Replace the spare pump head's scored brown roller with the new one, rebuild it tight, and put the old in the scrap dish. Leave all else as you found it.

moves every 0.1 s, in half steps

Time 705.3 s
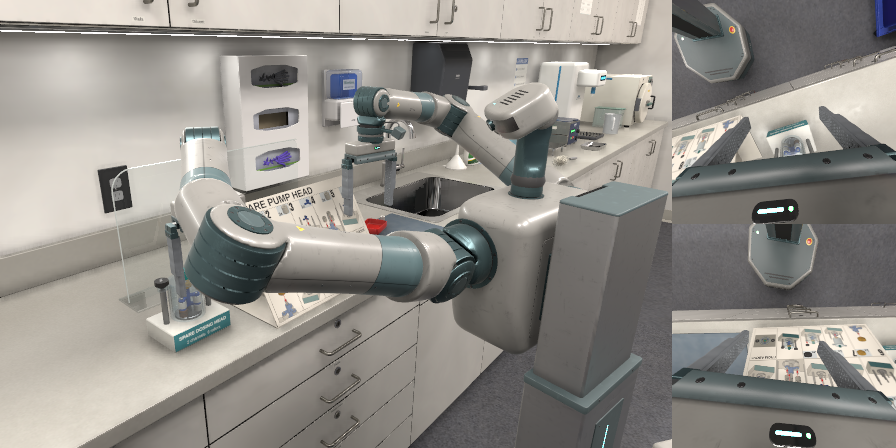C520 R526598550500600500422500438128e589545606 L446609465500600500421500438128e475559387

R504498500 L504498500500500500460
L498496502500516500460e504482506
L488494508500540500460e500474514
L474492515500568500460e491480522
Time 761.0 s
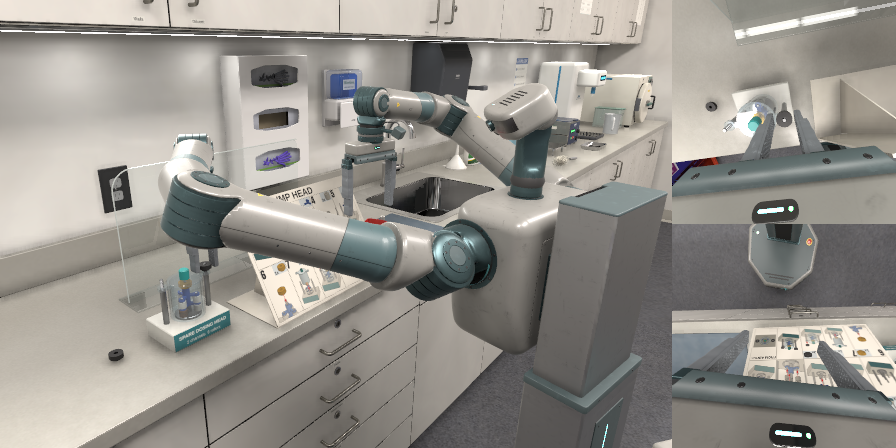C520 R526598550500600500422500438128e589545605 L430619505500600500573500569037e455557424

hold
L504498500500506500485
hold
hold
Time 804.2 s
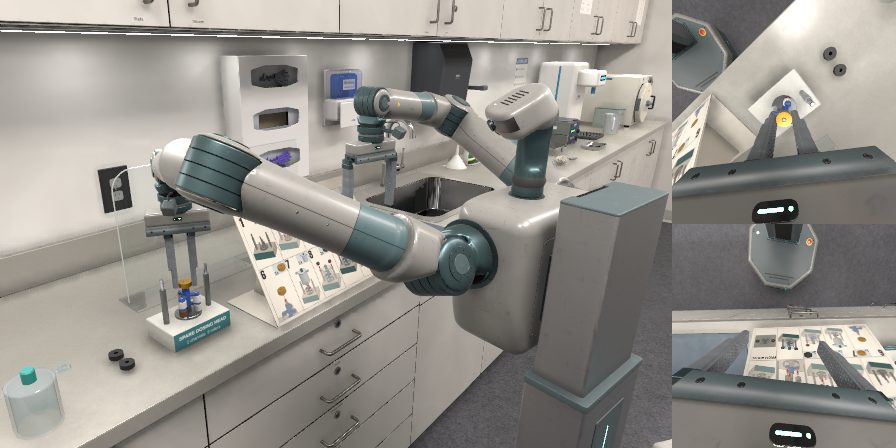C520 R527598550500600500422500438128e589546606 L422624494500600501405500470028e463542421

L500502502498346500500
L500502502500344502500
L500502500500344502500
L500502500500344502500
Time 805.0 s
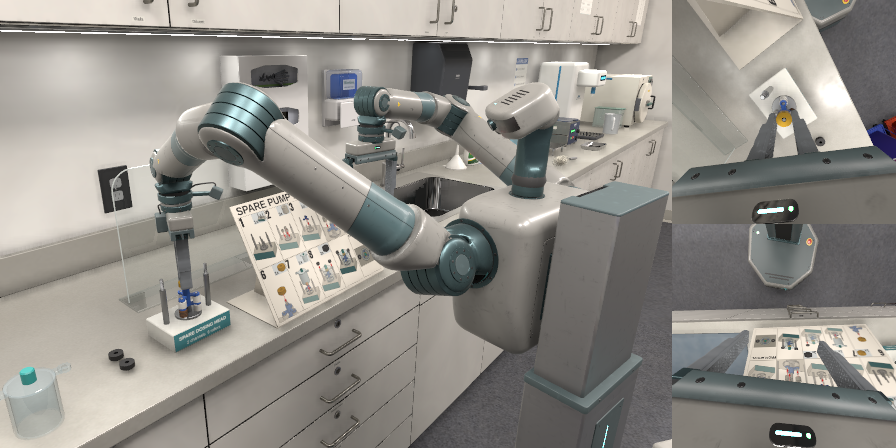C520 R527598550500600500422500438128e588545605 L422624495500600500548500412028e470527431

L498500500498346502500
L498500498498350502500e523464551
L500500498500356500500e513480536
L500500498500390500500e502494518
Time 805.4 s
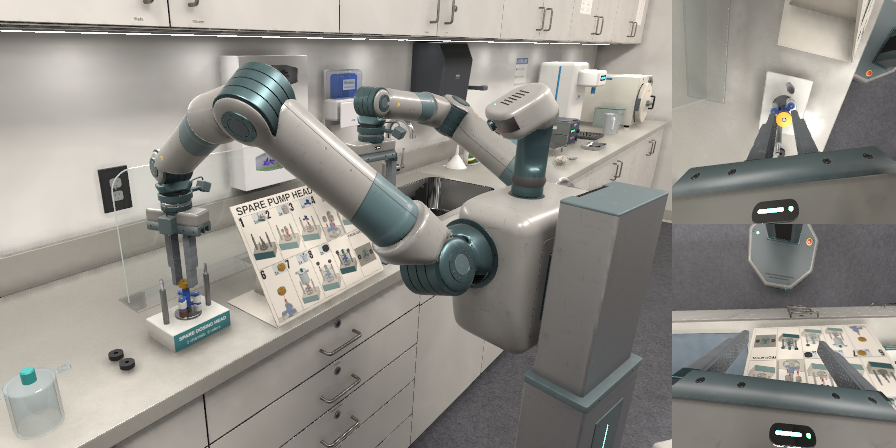C520 R526598550500600500422500438128e588546605 L422624495500600500596500473028e475520438

L500500498500432500500
hold
hold
hold
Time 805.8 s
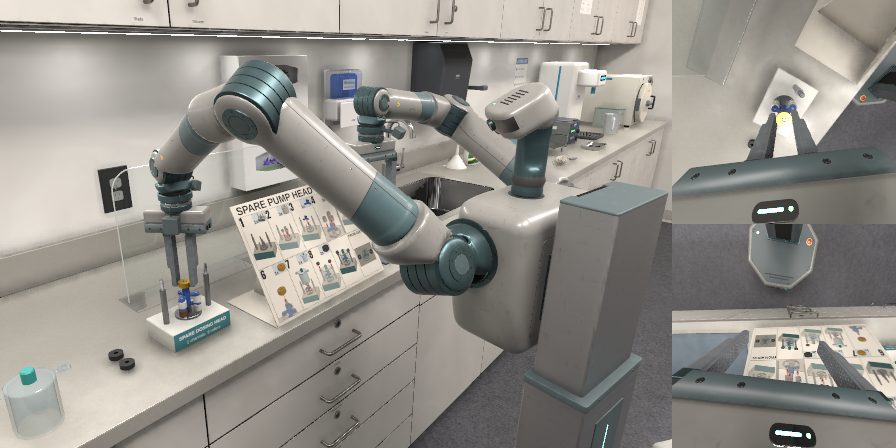C520 R526598550500600500422500438128e588545605 L422624495500600500600500493028e475519439

hold
L502498500
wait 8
L502498500500500500510
L502498500500500500509
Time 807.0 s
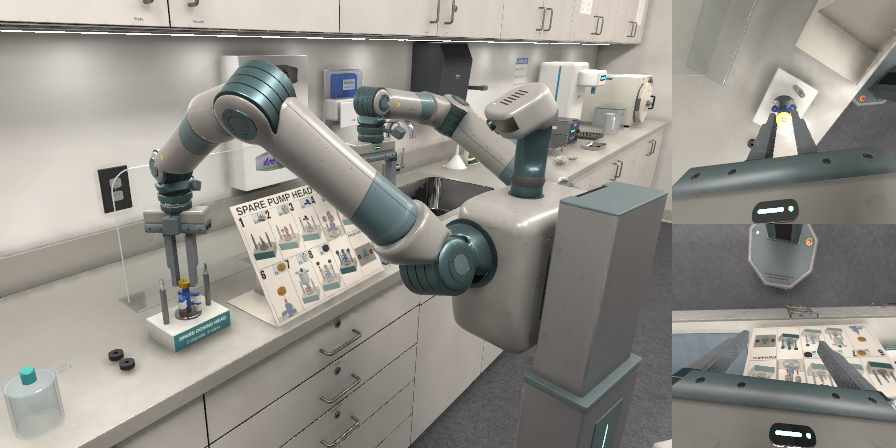C520 R526598550500600500422500438128e589545605 L421624495500600500600500493036e475519439

hold
hold
L506498500500522500500e483522480
L504498498500564500500e458560443
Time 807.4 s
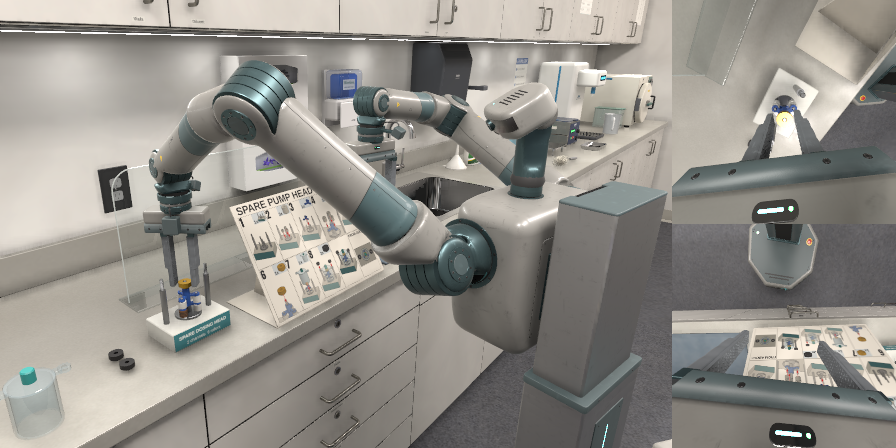C520 R526598550500600500422500438128e589545605 L421624495500600500600500492037e475520439

L502500498500608500500
L498500496500636502500
L498498496500648502500
L502498500500650500500
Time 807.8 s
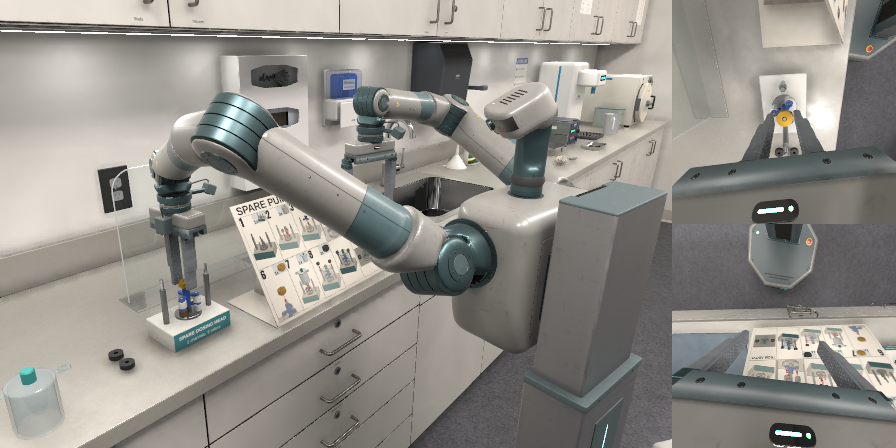C520 R526598550500600500422500438128e589545606 L421624494500600500575500434037e468531428

L504496500500652500500
L504498500500652500500
L502498498500654500500
L502498498500654500500
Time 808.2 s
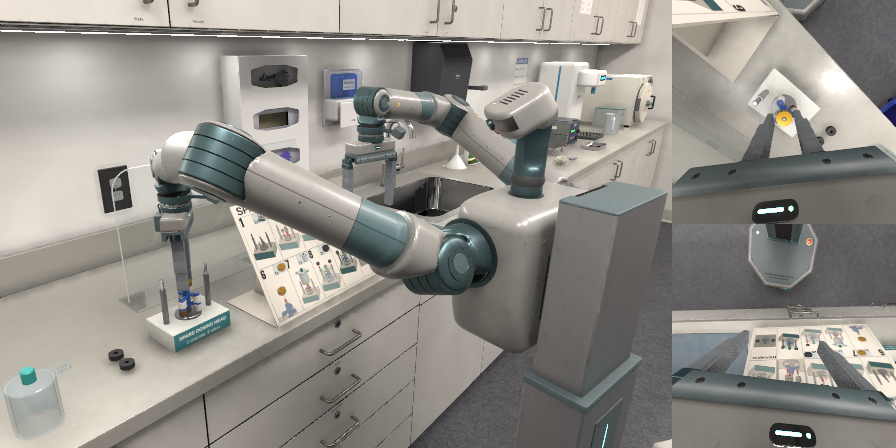C520 R526598550500600500422500438128e589545606 L421624495500600500513500401037e464540422

L502498500500654500500
L504498500500654500500
L504498500500654500500
L504498500500652500500
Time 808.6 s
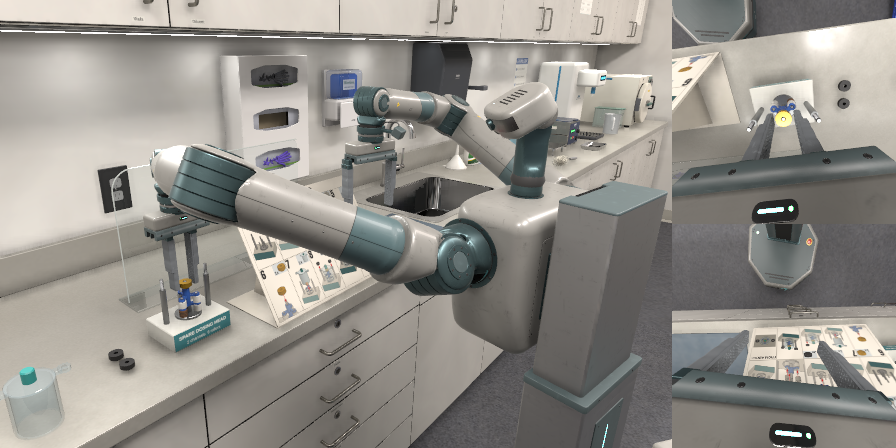C520 R526598550500600500422500438128e589545606 L421624494500600500427500431037e461547420

L504498500500652500500
L504498500500652500500
L504496500500654500500
L504498500500654500500
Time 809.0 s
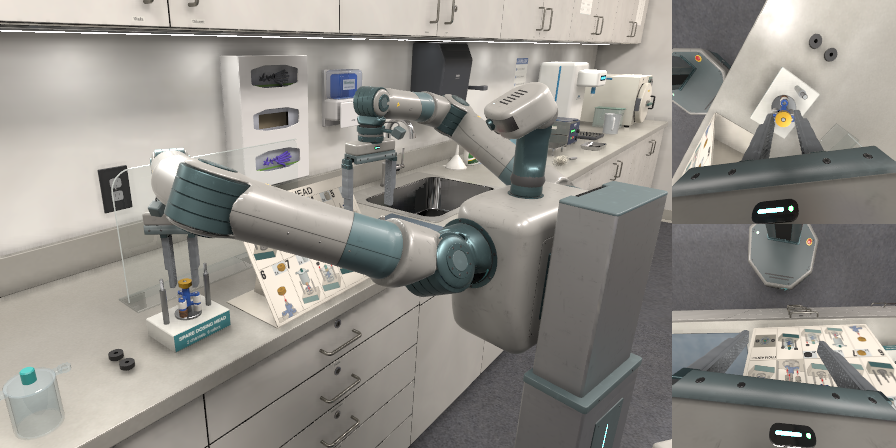C520 R526598550500600500422500438128e589545606 L421624495500600500400500507037e459551419

L502496500500654500500
L502498500500654500500
L504498498502654500500
L504498498502654500500
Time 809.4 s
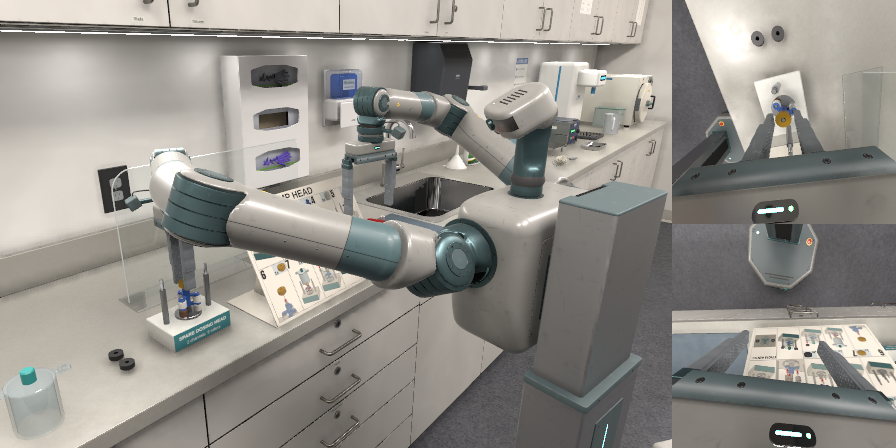C520 R526598550500600500422500438128e589545606 L421624495500600500438500579037e458555418

L504498498502654500500
L504496500500654500500
L504498500500654500500e492520504
L504498500500654500500
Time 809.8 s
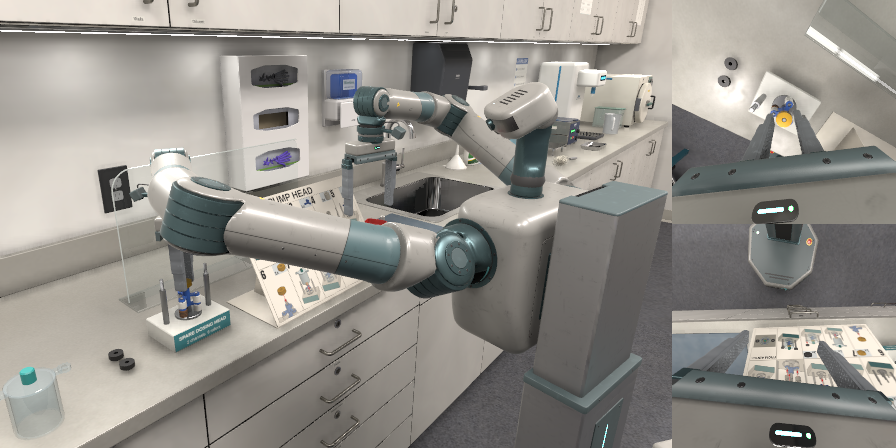C520 R526598550500600500422500438128e589545606 L421624494500600500517500599037e457557417

L502498500500632500500
L502496500502588500500
hold
L504496500500516500500
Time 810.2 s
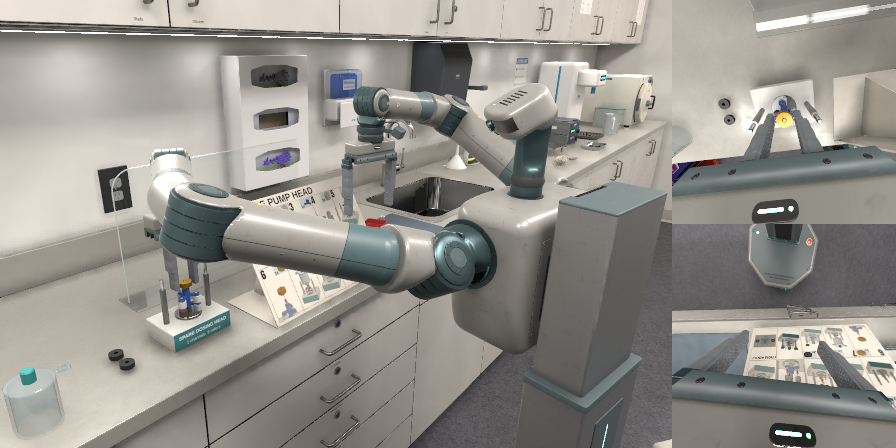C520 R526598550500600500422500438128e589545606 L421624494500600500568500574037e456560417

L504498500500506500485
hold
hold
hold
L502498498500478500500
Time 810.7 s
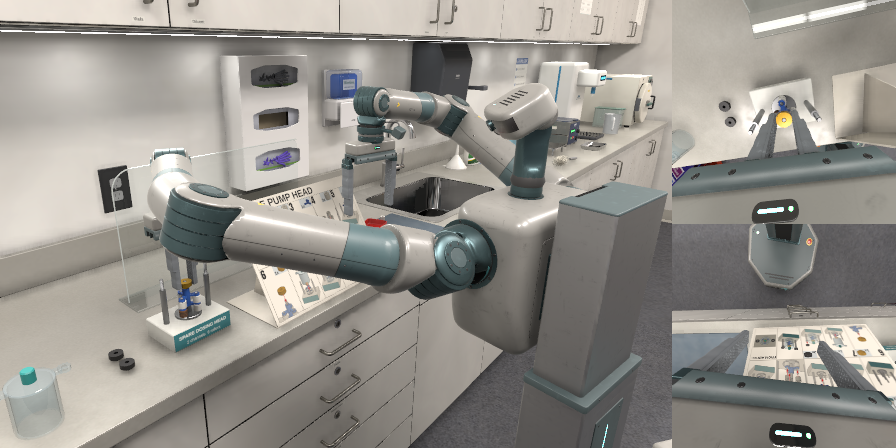C520 R526598550500600500422500438128e589545606 L421624495500600500570500572028e456560417

L502498498500434500490
L502498500500392500500
L502498500500364500500e502488506
L502498500500352500500
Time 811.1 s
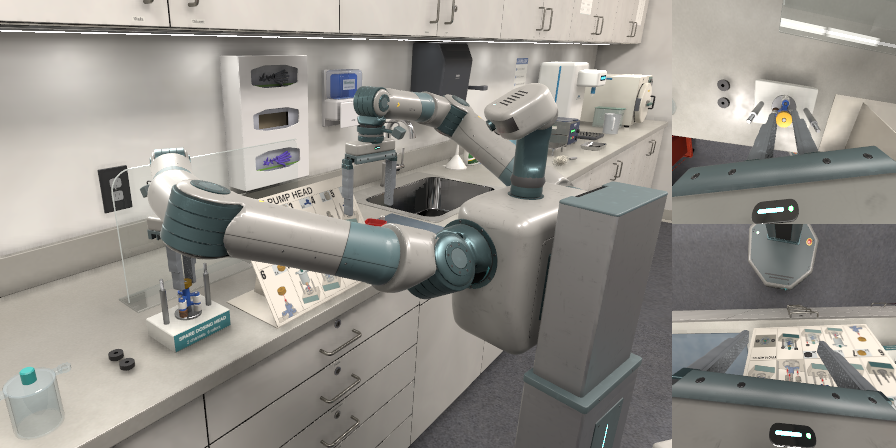C520 R526598550500600500422500438128e589545605 L421624494501600500540500591028e457558417

L502498500500348500500
L502498500500346500500
L502498500498346500500e504482508
L502498500498346500500
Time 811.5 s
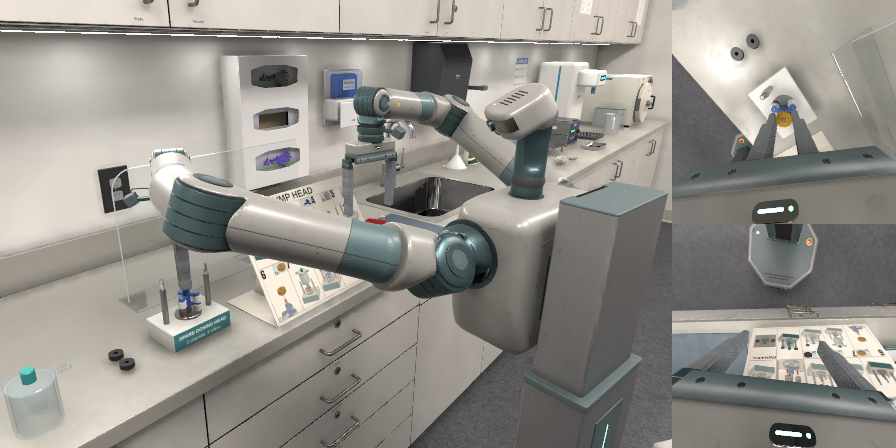C520 R526598550500600500422500438128e589546605 L421624494500600501451500587028e458556417

L502498500498346500500
L502498500498346500500
L502498500498346500500
L502498500498346500500
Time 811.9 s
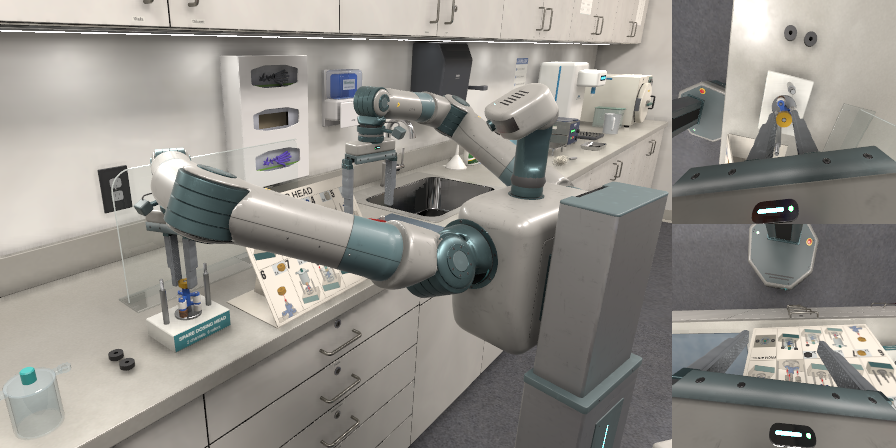C520 R526598550500600500422500438128e589546606 L421624494500600500403500523028e459552418

L502496500500346500500
L502496500500346500500e508472514
L500496500500346500500
L500496500500346500500
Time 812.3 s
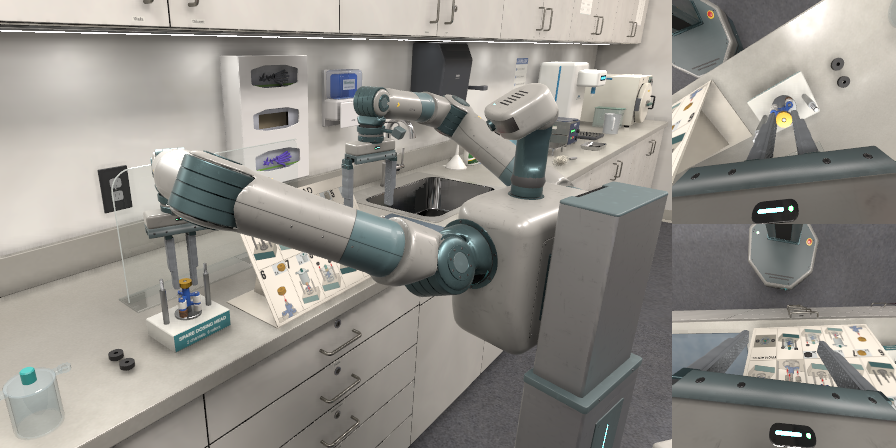C520 R526598550500600500422500438128e589546606 L422624494500600500417500443028e461547419

L500496500500346500500
L500496500500346500500
L500496500500346500500
L500496500500346502500
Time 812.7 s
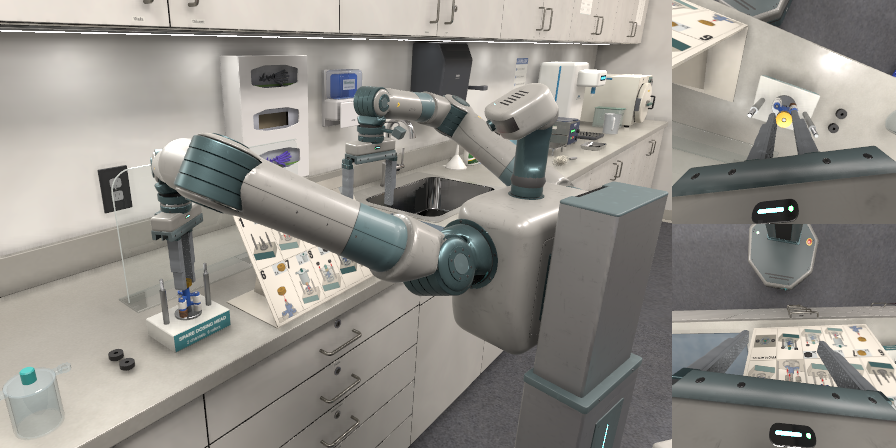C520 R526598550500600500422500438128e589546605 L422624494500600500486500401028e463542422

L500496500498346502500
L500496500498346502500
L500496500498346502500
L500496500498346500500
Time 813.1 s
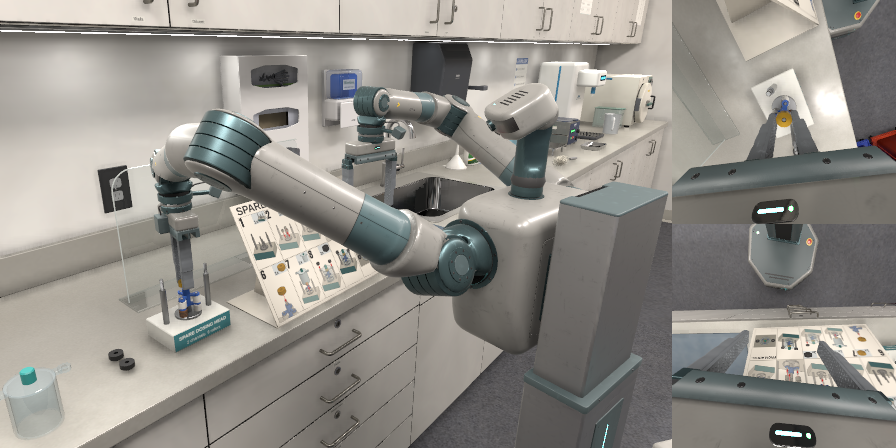C520 R526598550500600500422500438128e589546605 L422624495500600500564500423028e467534426

L500496498498346500500
L500496498498368500500
L500496498498410500500
hold
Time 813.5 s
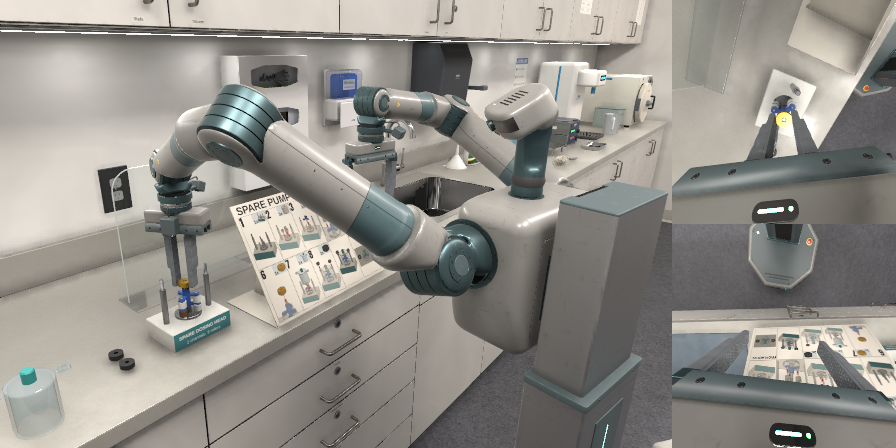C520 R526598550500600500422500438128e589546605 L422624495500600500599500486028e470527431

hold
hold
hold
hold
L502498500500500500500
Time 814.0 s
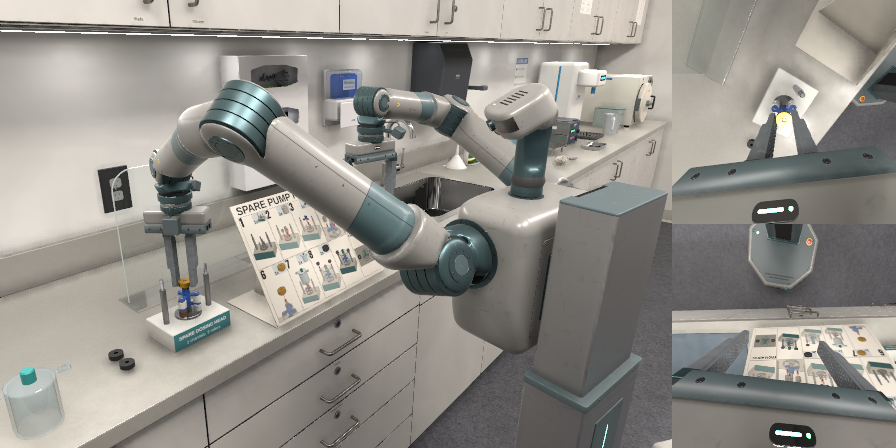C520 R526598550500600500422500438128e589545605 L422624495500600500600500494028e471526432

hold
hold
hold
L502498500500500500500
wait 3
L502498500500500500510
L502498500500500500509
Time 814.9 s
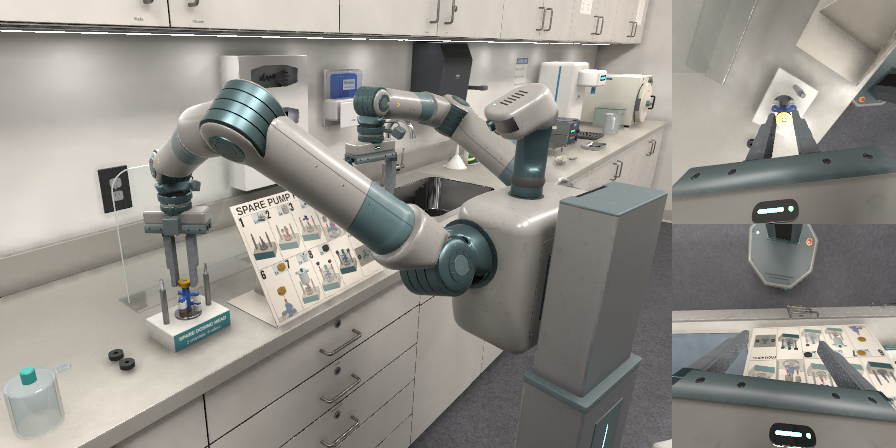C520 R526598550500600500422500438128e589545605 L421624495500600500600500495037e471526432

hold
hold
L504496500500510500500
L504496498500550502500
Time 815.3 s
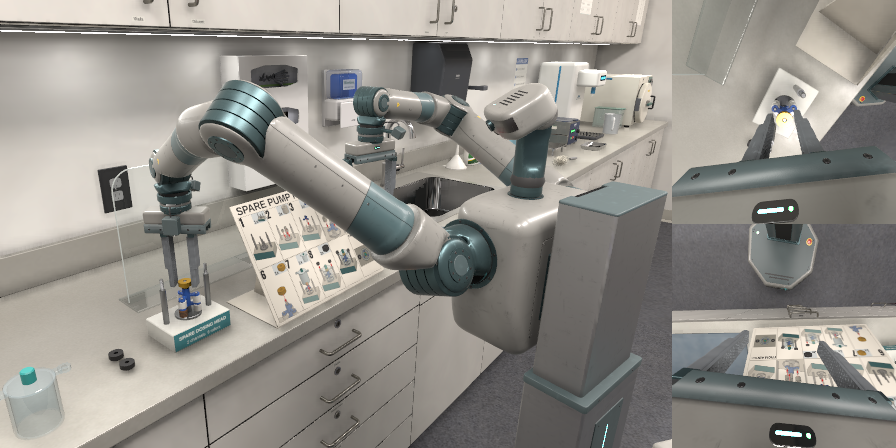C520 R526598550500600500422500438128e589545605 L421624495501600500600499492037e471526432

L502496498500594502500
L502496498500630500500
L502498498500644500500
L502498498500650500500
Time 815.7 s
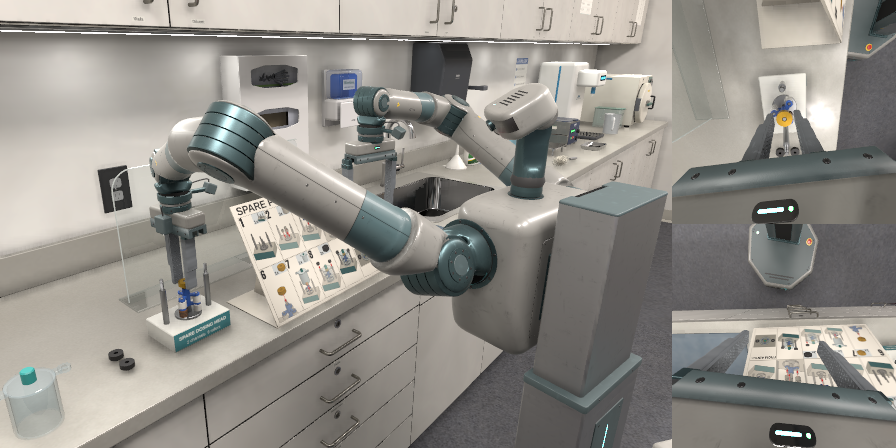C520 R526598550500600500422500438128e589545605 L421624494500600500580500440037e467532427

L502498500500652500500
L504496500500654500500
L504498500500654500500
L504498500500654500500
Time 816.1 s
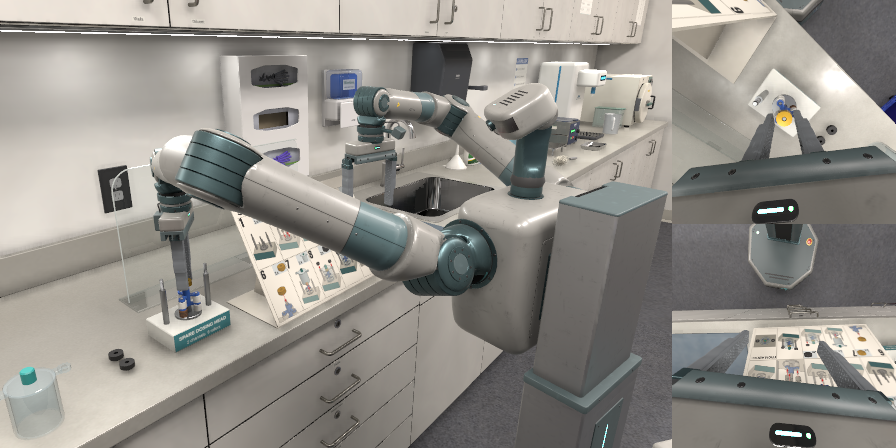C520 R526598550500600500422500438128e589545606 L421624494500600500500500400037e463541422

L502498498500654500500
L502498498500652500500
L504498500500652500500
L504498500500652500500
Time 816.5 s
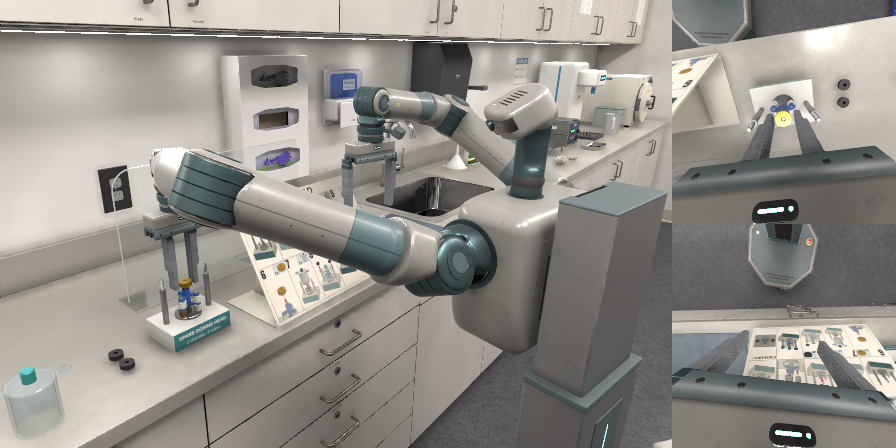C520 R526598550500600500422500438128e589545606 L421624494500600500426500432037e461547419

L504498500500654500500
L502496500500654500500
L504496498500654500500
L504498500500654500500
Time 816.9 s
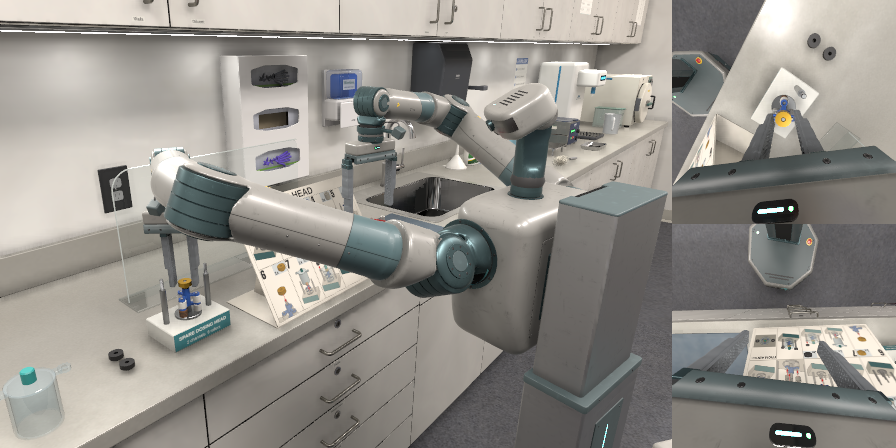C520 R526598550500600500422500438128e589545606 L421624495501600500400501509037e459552419

L504498500502654500500
L504498500502654500500
L504498500502654500500
L502498498500654502500
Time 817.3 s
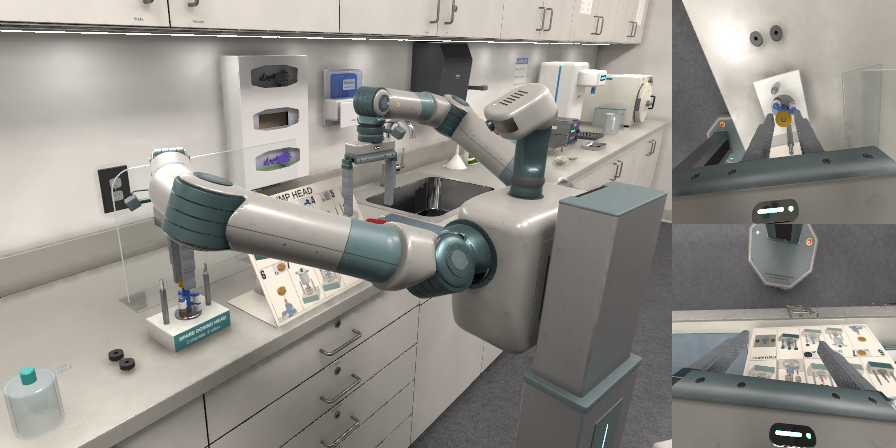C520 R526598550500600500422500438128e589545606 L421624495501600500432500573037e458555418

L502498498500654502500
L502496500500654500500
L504496500500652500500
L504498500500652500500
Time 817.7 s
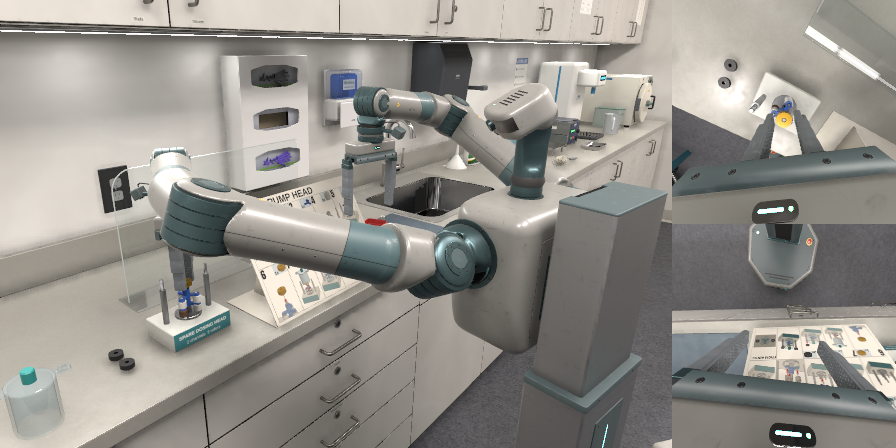C520 R526598550500600500422500438128e589545606 L421624494500600500518500598037e457558418

L504498500502646500500e492520500
L504498500502608500500
hold
L502498498500526500500
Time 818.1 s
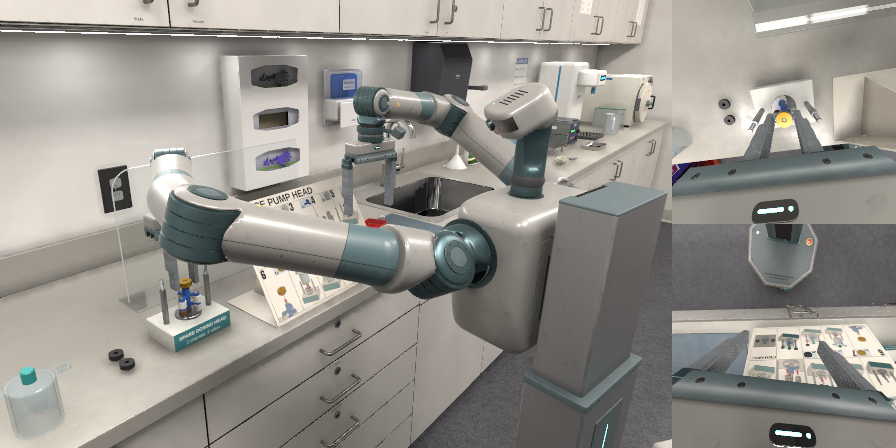C520 R526598550500600500422500438128e589545606 L421624494500600500567500574037e456560417

L502496500500508500485
hold
hold
hold
L502496500500492500500
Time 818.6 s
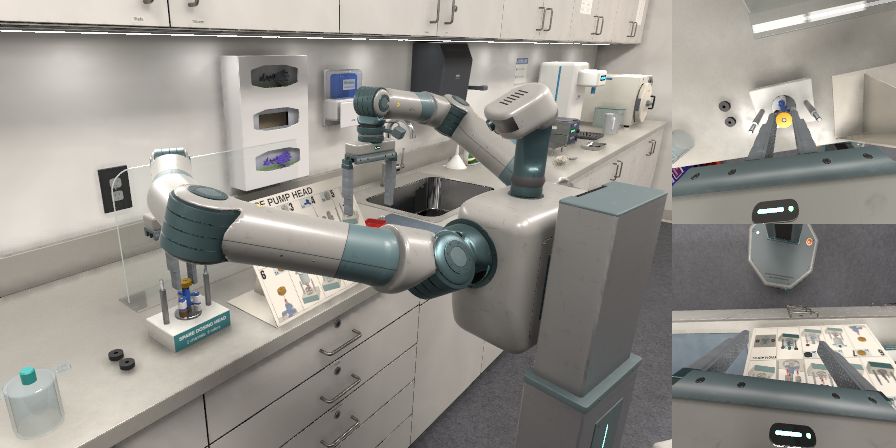C520 R526598550500600500422500438128e589545606 L421624495500600500569500572028e456560417

L502496498500454500490
L502496498500408500500
L502496500500372500500
L502496500500354500500e504484506
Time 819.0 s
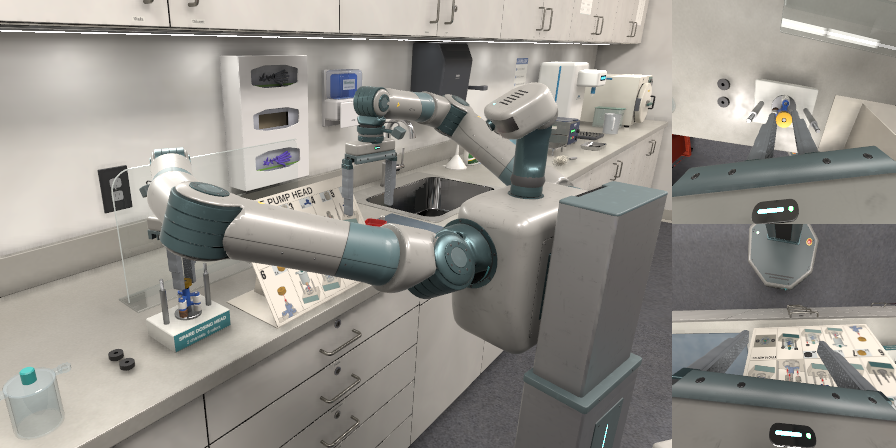C520 R526598550500600500422500438128e589545606 L421624494500600500530500595028e457559417

L502496500498348500500
L502496500498346500500
L502496500498346500500e504484508
L502496500498346502500
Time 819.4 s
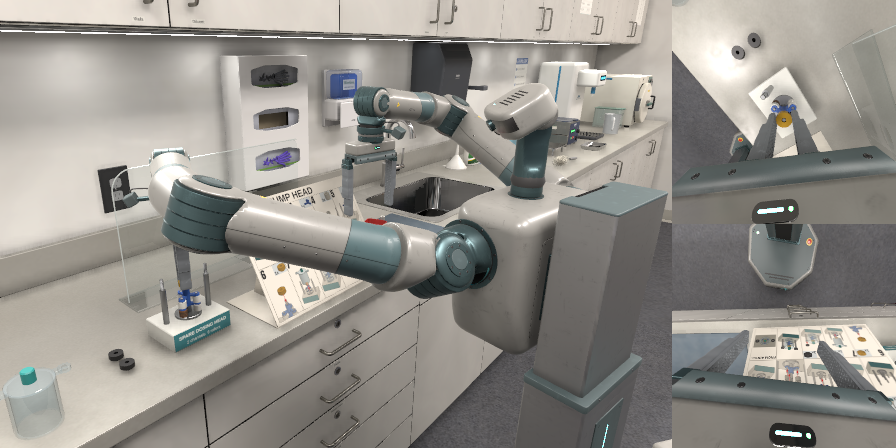C520 R526598550500600500422500438128e589545605 L421624494501600501450500586028e458556417

L502496500498346502500
L502496500498346500500
L502496500498346500500
L502496500500346500500
